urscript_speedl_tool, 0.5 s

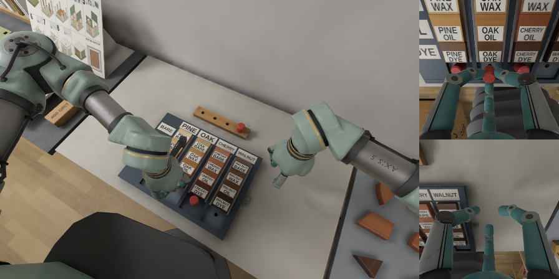R 188 567 196, 0 100 0, 50 0 -87, 39, tips 0 -27 146, 24 14 147, -24 14 146. L -119 585 165, 0 100 0, 100 0 1, 20, tips 0 19 146, 15 -9 146, -14 -8 146. Base. Camera 655, -2 88 47, 100 2 0

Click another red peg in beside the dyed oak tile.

speedl(in_tool([0.005, -0.150, -0.001, 0.00, 0.00, 0.00]), a=5) # right
rq_move(185) # right
set_thumb([0.000, 0.000, 0.000]) # right
set_index([0.000, 0.000, 0.000]) # right
set_middle([0.000, 0.000, 0.000]) # right
speedl(in_tool([-0.002, 0.001, 0.034, -0.01, 0.01, 0.00]), a=5) # left
rq_move(248) # left
set_thumb([0.000, 0.000, 0.000]) # left
set_index([0.000, 0.000, 0.000]) # left
set_middle([0.000, 0.000, 0.000]) # left
set_base([0.000, 0.000, 0.000])
